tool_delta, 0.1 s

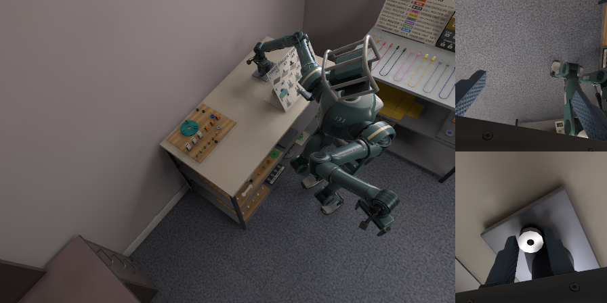R 12 1504 1520, 2 100 -1, -55 2 83, 34. L 373 1169 333, 0 100 0, -48 0 88, 110. Base. Camera 1548, -13 85 50, 99 15 0

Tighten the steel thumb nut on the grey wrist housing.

R500500500500500444500 L500500501
